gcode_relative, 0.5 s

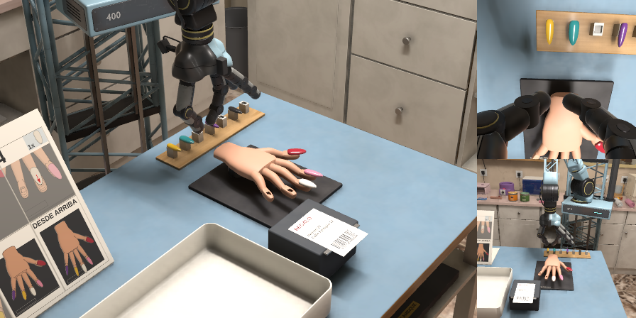R 586 -62 945, 0 3 -100, -29 96 3, 14, tips 0 -19 176, 30 125 157, 0 18 178, -30 124 158. Camera 1779 -735 1751, -71 45 -55, 54 84 -2

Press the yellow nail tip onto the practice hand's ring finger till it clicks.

G91 G1 X-71.6 Y-31.6 Z-40.7 A-0.3 B0.1 C0.5 S13.7
